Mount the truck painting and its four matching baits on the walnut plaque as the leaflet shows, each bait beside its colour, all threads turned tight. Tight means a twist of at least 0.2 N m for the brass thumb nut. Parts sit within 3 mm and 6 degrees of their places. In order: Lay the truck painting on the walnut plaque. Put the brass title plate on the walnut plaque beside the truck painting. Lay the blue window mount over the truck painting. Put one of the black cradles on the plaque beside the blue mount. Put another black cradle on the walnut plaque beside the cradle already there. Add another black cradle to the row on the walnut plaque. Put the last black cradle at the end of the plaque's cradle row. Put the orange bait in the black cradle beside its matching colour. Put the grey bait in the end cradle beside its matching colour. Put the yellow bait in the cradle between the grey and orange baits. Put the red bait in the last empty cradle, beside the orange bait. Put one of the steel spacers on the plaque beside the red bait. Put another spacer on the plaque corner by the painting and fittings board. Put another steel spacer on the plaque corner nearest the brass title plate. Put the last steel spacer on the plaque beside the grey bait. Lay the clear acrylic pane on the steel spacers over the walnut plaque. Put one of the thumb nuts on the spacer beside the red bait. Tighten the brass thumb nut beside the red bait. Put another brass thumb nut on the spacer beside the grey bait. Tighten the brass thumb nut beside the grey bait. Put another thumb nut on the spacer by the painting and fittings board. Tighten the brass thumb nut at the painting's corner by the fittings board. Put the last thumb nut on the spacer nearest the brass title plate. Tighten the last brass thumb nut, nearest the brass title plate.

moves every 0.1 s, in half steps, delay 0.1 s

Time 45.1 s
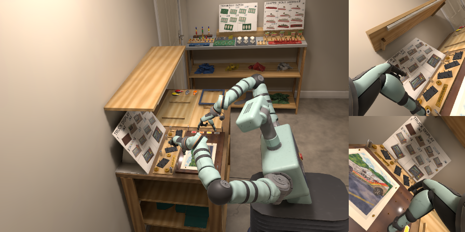C532 R518747598500600500402500521061t513489603i513589604m505537562e599698642 L474727540469586541565550443059t513510603i513415605m505463562e520706437

L469424506495552592500e507506483
L486428521480554613500e496508499
L504440537468552626500
L521456552460548632500
L533470561459546638500
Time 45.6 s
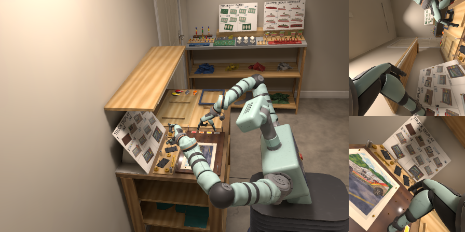C532 R518747598500600500402500521061t513489603i513589604m505537562e599698642 L470708548424535555465549420059t513510603i513415605m505463562e519707437

L542484566458546640500
L549500564458546642500
L552516560458546642500
L551532554458546640500e476514547
L545548546459548636500
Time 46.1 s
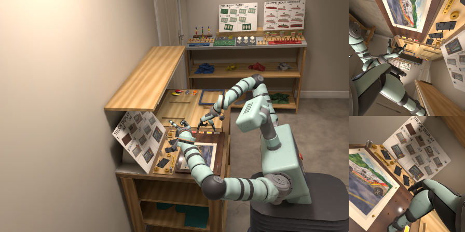C532 R518747598500600500402500521061t513489603i513589604m505537562e599699642 L484709567458471586441436450059t513510603i513415605m505463562e513709449

L535564537459550632500
L525572528458552627500e480516548
L512576518457552621500e482522543
L495578509455550614500e486516544
Re494506500 L482578503451548607500e487516544
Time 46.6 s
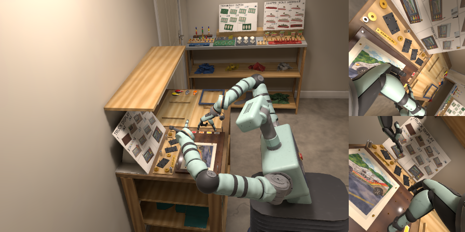C532 R519747598500600500402500521061t513489603i513589604m505537562e599699642 L490731574530505595536407493059t513510603i513415605m505463562e509713461

Re496500501 L470568496451544598500e490514543
Re497490495 L462560489450542590500e493514540
L456550486449538583500e493516538
R503496497500500500500 L453538483450532575500e496512536
L451530482450528565500e497514534
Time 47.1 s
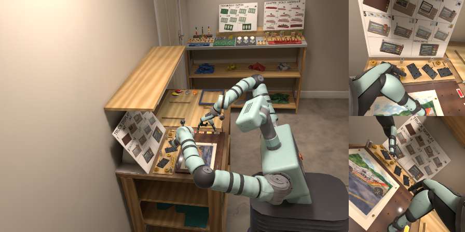C532 R519747598500600500402500521061t513489603i513589604m505537562e599699642 L479750571530573561593464498059t513510603i513415605m505463562e507716471

L452518480452524559500e497514532
L456510479456518552500e498512529
L462500481460514545500e499512527
L468498482464512538500e497516524
L471494486468508531500e499512525
